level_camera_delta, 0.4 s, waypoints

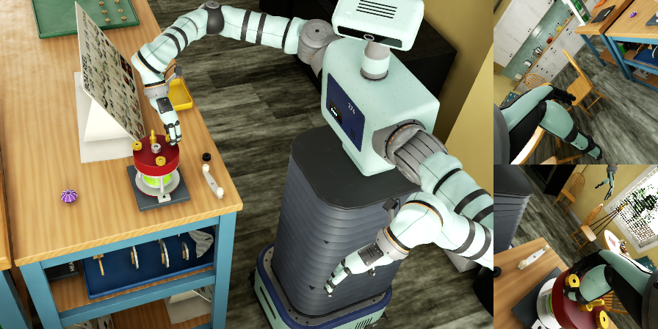R -123 1032 1060, 0 100 1, 46 1 -89, 22, tips 14 25 103, 20 59 104, 5 60 105. L 278 940 584, 0 100 0, 92 0 39, 81, tips 13 10 103, 18 -89 104, 3 -90 105. Base. Camera 1188, 6 73 68, 100 -8 0

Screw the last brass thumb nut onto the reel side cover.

R501499499500500500479t502524490i499488497m500487495 L500500500 B500500499
